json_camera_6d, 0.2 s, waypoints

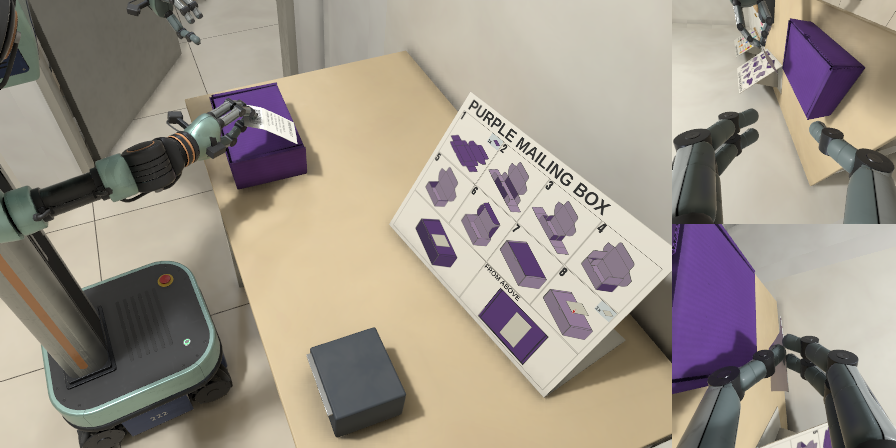R -175 -209 1047, 58 -48 66, 25 -66 -71, 0, tips 0 -6 145, 12 7 146, -12 6 146. L -321 -443 1211, 73 66 -16, -17 41 90, 53, tips 0 35 146, 12 -34 146, -12 -34 147. Base. Camera 1623, -1 -65 -76
{"right": {"position": [-0.175, -0.209, 1.047], "rotation": [-0.776, -0.571, 0.268, 0.245, -0.665, -0.706], "gripper": 0.000, "thumb": [0.000, -0.006, 0.145], "index": [0.012, 0.007, 0.146], "middle": [-0.012, 0.006, 0.146]}, "left": {"position": [-0.321, -0.443, 1.211], "rotation": [-0.657, 0.630, -0.414, -0.172, 0.409, 0.896], "gripper": 0.053, "thumb": [0.000, 0.035, 0.146], "index": [0.012, -0.034, 0.146], "middle": [-0.012, -0.034, 0.147]}, "base": [0.000, 0.000, 0.000]}

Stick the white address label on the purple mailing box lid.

{"right": {"position": [-0.175, -0.208, 1.047], "rotation": [-0.776, -0.572, 0.266, 0.247, -0.663, -0.706], "gripper": 0.000, "thumb": [0.000, 0.002, 0.141], "index": [0.012, -0.001, 0.143], "middle": [-0.012, -0.001, 0.143]}, "left": {"position": [-0.320, -0.443, 1.210], "rotation": [-0.657, 0.631, -0.413, -0.173, 0.407, 0.897], "gripper": 0.052, "thumb": [0.000, 0.035, 0.146], "index": [0.012, -0.034, 0.146], "middle": [-0.012, -0.034, 0.146]}, "base": [-0.008, 0.019, 0.081]}
